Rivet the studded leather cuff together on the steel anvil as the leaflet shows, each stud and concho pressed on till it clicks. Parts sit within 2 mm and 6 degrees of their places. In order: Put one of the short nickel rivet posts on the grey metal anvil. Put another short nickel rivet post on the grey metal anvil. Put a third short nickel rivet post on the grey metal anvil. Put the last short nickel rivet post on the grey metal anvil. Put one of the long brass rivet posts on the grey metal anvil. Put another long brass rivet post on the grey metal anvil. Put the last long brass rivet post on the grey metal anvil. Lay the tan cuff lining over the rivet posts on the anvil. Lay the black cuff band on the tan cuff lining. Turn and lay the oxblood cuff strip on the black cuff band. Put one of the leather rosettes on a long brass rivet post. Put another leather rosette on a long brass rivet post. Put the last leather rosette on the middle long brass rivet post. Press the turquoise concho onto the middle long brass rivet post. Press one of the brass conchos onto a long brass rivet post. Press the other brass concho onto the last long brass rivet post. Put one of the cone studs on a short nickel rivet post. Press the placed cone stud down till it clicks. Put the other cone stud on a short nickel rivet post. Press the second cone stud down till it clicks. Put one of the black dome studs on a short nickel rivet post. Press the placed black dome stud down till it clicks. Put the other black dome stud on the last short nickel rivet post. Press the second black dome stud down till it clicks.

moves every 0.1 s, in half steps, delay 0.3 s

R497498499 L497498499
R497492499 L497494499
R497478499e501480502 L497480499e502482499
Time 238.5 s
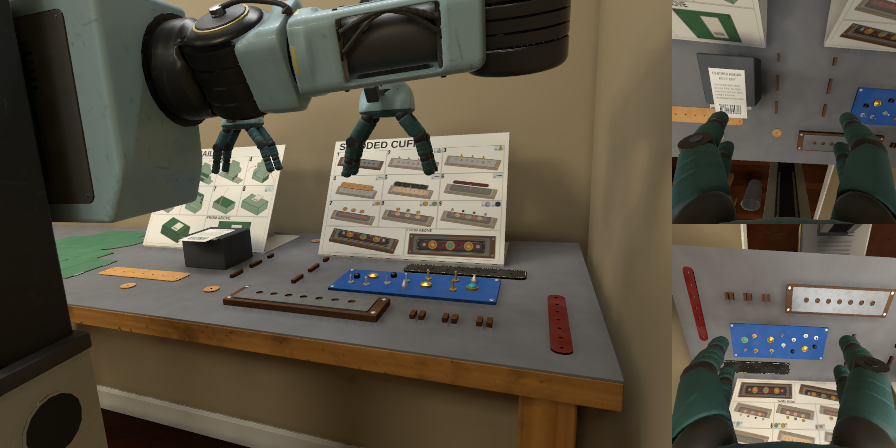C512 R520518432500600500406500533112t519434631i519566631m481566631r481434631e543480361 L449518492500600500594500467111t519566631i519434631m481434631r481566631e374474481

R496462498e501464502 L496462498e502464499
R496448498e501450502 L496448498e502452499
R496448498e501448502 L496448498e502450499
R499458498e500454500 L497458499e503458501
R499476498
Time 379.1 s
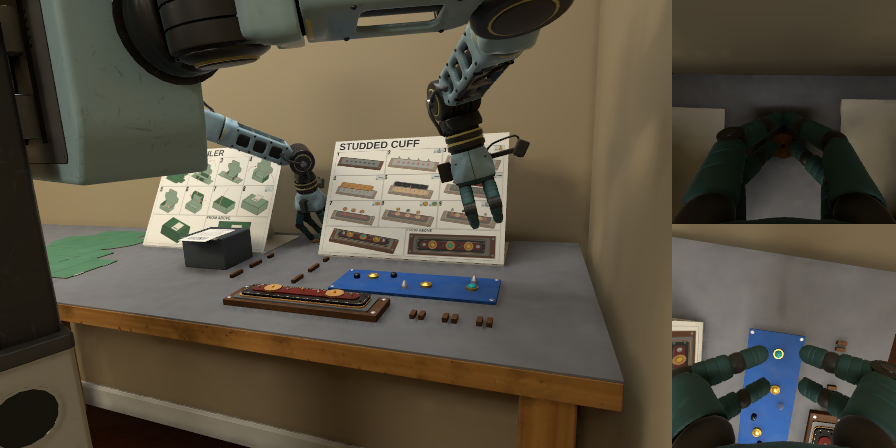C512 R560546434524597494476500403026t519479609i519521609m481521609r481479609e544469364 L481570553513594531592500462000t519506631i519493631m481485631r481514631e412488501

L497460495e493474507
L492460484
L485464467
L471462438i500504498
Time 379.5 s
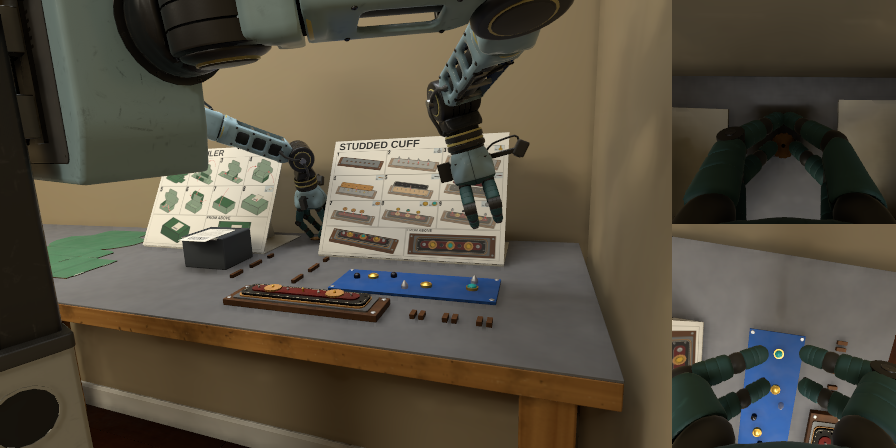C512 R560546435524597494477500403026t519479609i519521609m481521609r481479609e544469364 L481566553513594532592500462000t519506631i519493631m481485631r481514631e410486502

L460460412
L452466391t500498498
L448478382
L448488377t500498499
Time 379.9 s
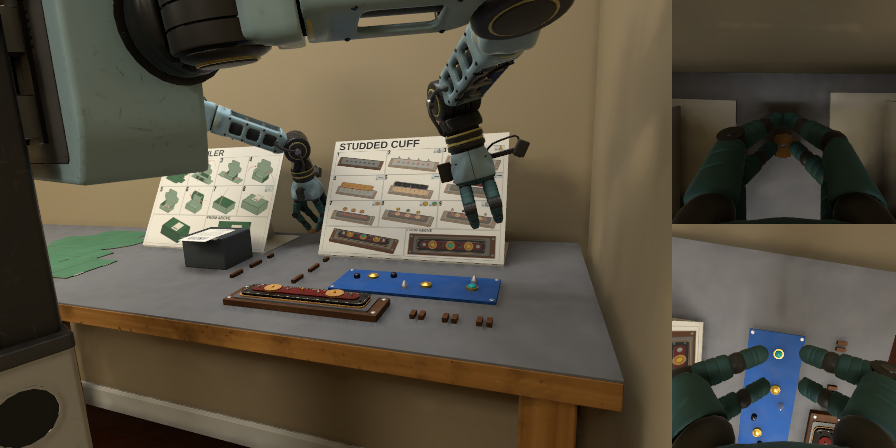C512 R560546435524597494476500403026t519479609i519521609m481521609r481479609e544469364 L478561547513594532592500462000t519506631i519493631m481485631r481514631e402479505

L450496376498498501500
L451498375498488501500
L453500374498474501500e488500500
L458500371498458501500e512504500
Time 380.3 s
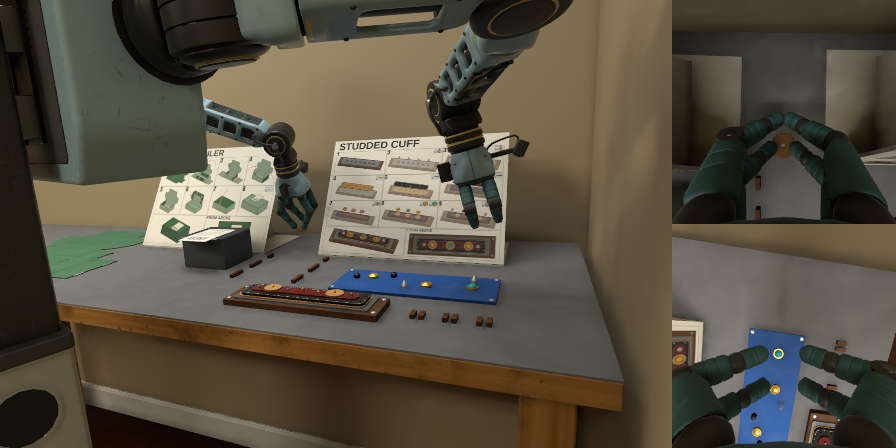C512 R560546434524597494476500403026t519479609i519521609m481521609r481479609e544469364 L470557528513594532592500462000t519506631i519493631m481485631r481514631e391476506

L463500370498448501500e532508499
L470502368498440501500t500498499e555514497
L479502367498434501500
L490500365498430501500
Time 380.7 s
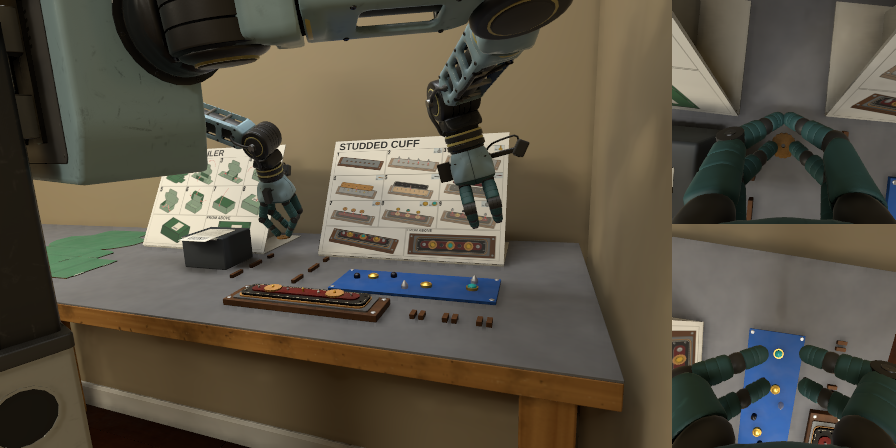C512 R560546435524597494476500403026t519479609i519521609m481521609r481479609e544469364 L462557505507594534598500480000t519506631i519493631m481485631r481514631e390476506

L499500365499428503500
L510500364499426503500
L521500367500426500500
L534500369500428500500
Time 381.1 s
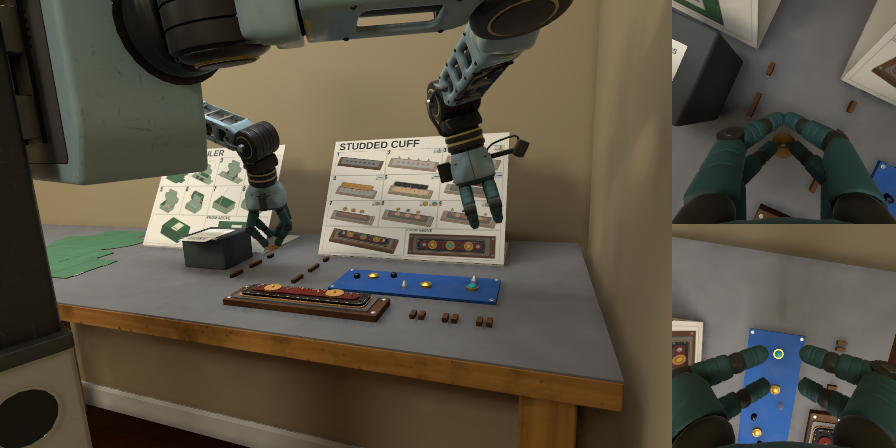C512 R560546435524597494476500403026t519479609i519521609m481521609r481479609e544469364 L459557486496594534599499513000t519506631i519493631m481485631r481514631e403480505

L541500372500430500500
L550500375498432501500e605530431
L555502379499436498500i500503498e599514428
L556506393499446498500e585510429
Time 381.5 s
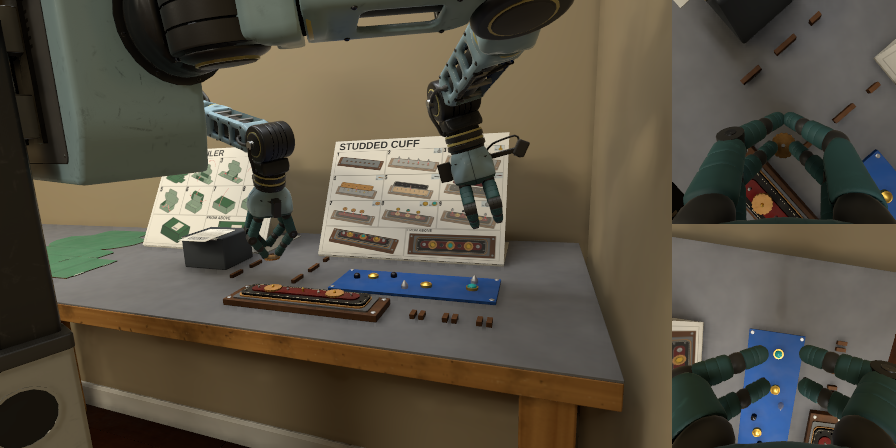C512 R560546434524597494476500403026t519479609i519521609m481521609r481479609e544469364 L463557464482594530585500553000t519506631i519493631m481485631r481514631e421488497

L549510409499458498500
L539510434499470498500
L527510455499480498500
L514512477
